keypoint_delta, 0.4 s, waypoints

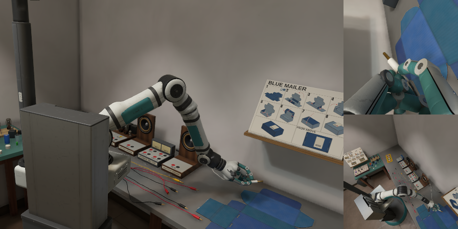R 443 662 1119, 90 41 -14, -24 74 63, 17, tips 0 21 113, 8 -5 143, -15 -15 87, -6 5 142, -16 -5 147. Base. Camera 787, 3 30 95, 100 -9 0

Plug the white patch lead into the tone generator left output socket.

R470421470501495497499501503t500507487i489507491m503499506r509492492l500500500 B500500500
